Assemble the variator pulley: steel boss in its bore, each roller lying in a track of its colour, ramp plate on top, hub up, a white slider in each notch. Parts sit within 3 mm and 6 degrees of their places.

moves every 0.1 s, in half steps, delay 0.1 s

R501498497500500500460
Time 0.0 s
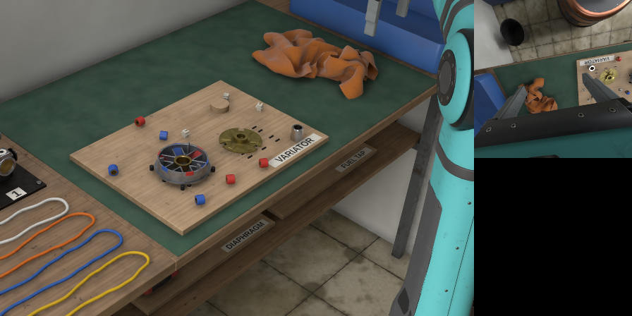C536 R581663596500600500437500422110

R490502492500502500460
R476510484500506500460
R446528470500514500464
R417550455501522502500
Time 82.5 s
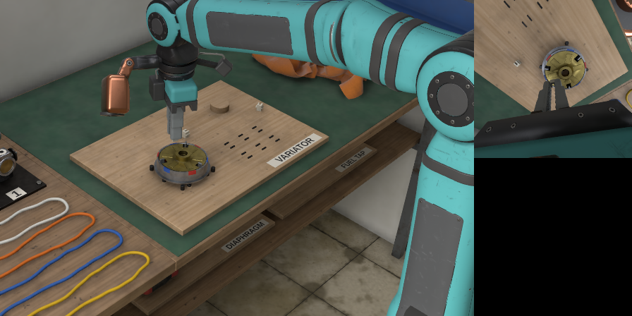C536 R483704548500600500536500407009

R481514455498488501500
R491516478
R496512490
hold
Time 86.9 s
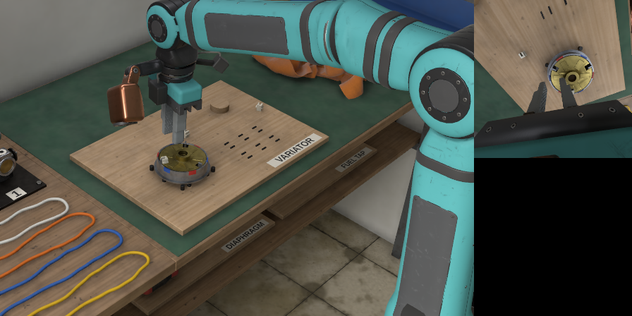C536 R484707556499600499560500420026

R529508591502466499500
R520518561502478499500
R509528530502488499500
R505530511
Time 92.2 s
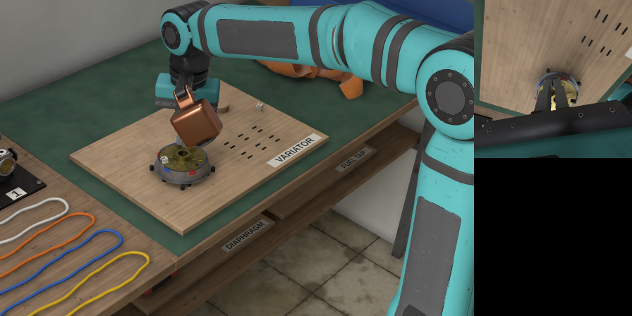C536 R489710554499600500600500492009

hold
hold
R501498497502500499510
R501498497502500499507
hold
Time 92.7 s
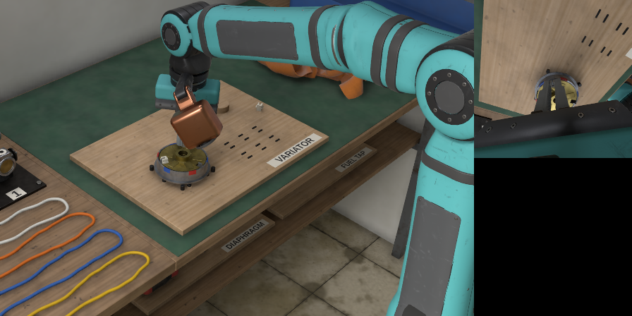C536 R489711554500600500600500492012

R502498499
R502490499
R502474499
R505470504500500500510
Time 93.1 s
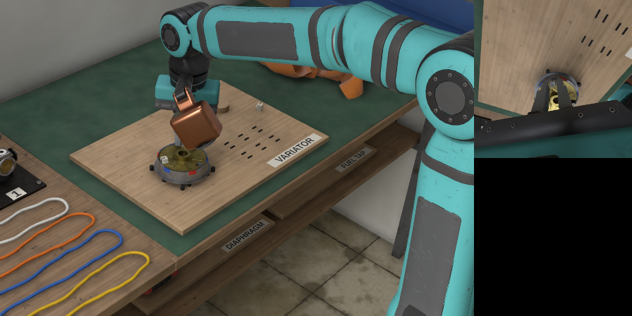C536 R489710554500600500600500492016

R514478515500502500500
R530490536500506500500
R548496557500508500500
R563498576500510500500
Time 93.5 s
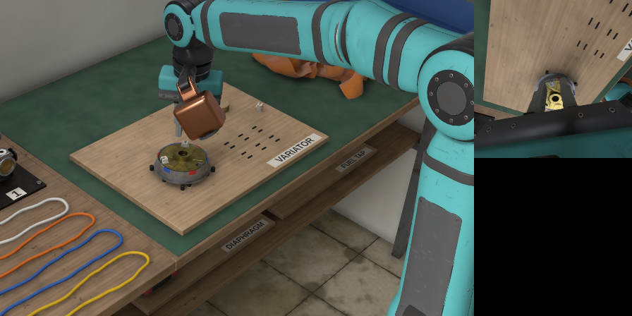C536 R491707556500600500600500491026

R574498591500514500500
R581498598500514500500
R583498601500516500500
R585498600502514499500
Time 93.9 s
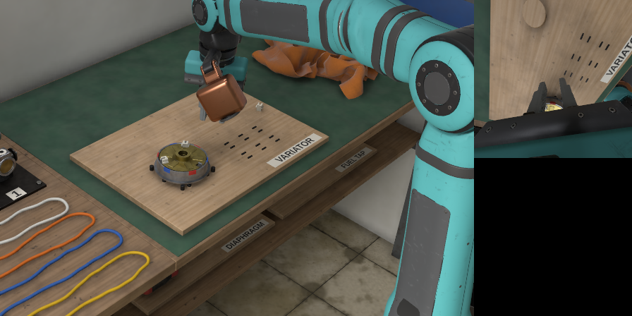C536 R501707570500600499599500485026

R583498601502516499500
R579504595502514499500
R571514585502512499500
R556524566501510497500
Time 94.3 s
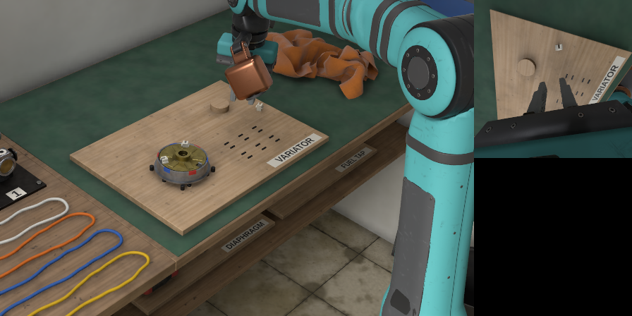C536 R517707591499600499597501474026

R538530545
R520526525502504499500
R508518509
R503508501
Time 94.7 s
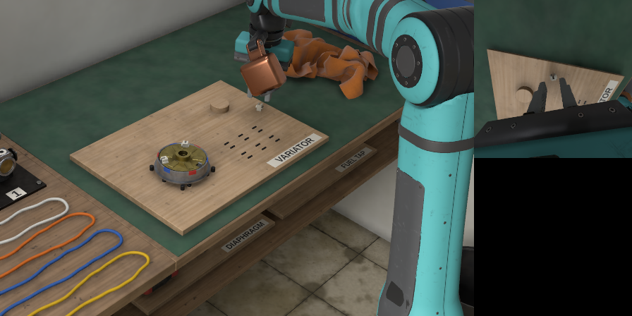C536 R525712601500600499595500470026

hold
hold
R501498497
hold
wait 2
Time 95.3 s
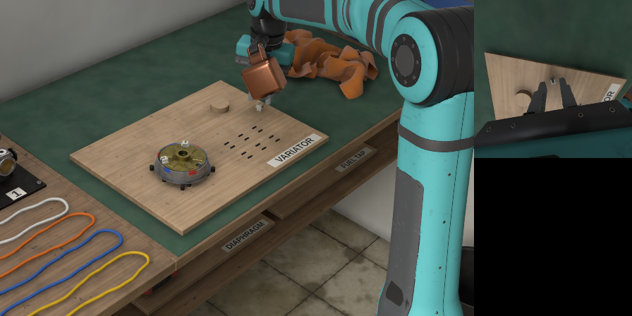C536 R525713601500600500595500470026

hold
hold
R498496497
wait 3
R501508497500502500500
R501516497500504500493
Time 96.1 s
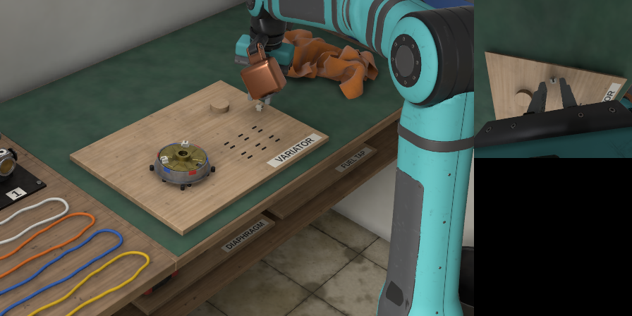C536 R525713601500600500595500470026

R501518497500504500500
R501510497
hold
hold
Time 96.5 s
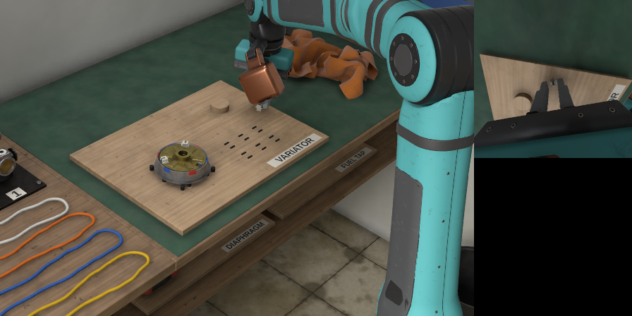C536 R525716601500600500595500468019

R501498497500500500481
hold
hold
hold
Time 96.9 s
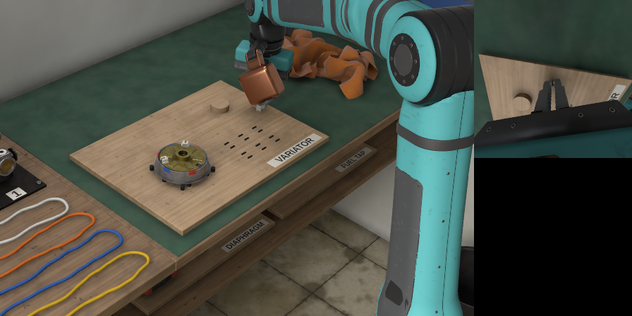C536 R525717601500600500595500468009

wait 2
R501482497
R500464496500502500500
R493438485500512500500
R486428471500524500500
R473442446500544500500
